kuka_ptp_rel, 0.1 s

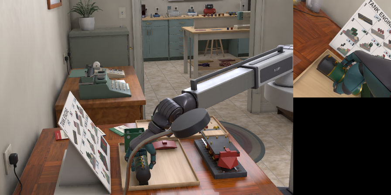R joints -27 84 332 -25 -55 43, 869 359 48, 0 0 -100, 99 -12 0, 48, tips 15 14 122, 24 77 123, 6 77 123, -9 31 77, -18 32 70. Torso joints 586. Base. Camera 1125 1626 659, -21 -94 -26, -97 23 -3

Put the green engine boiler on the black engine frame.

PTP_REL {A1 0.00, A2 0.05, A3 0.1, A4 0.01, A5 -0.04, A6 -0.02}
GRIP(31.0)
SET_thumb({thumb_x 0.6, thumb_y 5.1, thumb_z -2.1})
SET_index({index_x -0.5, index_y -3.4, index_z -0.9})
SET_middle({middle_x -0.5, middle_y -2.8, middle_z -1.2})
SET_little({little_x 0.5, little_y -0.1, little_z -1.2})
